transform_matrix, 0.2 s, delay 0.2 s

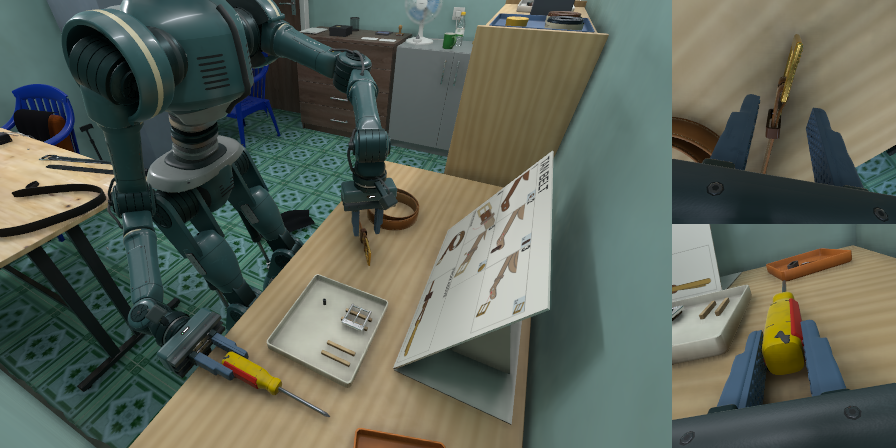R 370 -446 15, 100 -8 0, -8 -100 0, 28. L 487 -79 73, 1 1 -100, -86 -51 -1, 38. Base. Camera 650 -655 568, -30 72 -63, 92 38 -1
right matrix: 0.005 -0.082 0.997 0.370 0.004 -0.997 -0.082 -0.446 1.000 0.005 -0.005 0.015; gripper: 0.028
left matrix: 0.507 -0.862 0.007 0.487 -0.862 -0.507 0.007 -0.079 -0.003 -0.010 -1.000 0.073; gripper: 0.038
base: 0.000 0.000 0.000

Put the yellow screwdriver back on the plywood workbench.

right matrix: 0.007 -0.083 0.997 0.370 0.005 -0.997 -0.083 -0.446 1.000 0.006 -0.006 0.018; gripper: 0.046
left matrix: 0.649 -0.717 0.254 0.463 -0.723 -0.685 -0.087 -0.031 0.237 -0.127 -0.963 0.096; gripper: 0.060
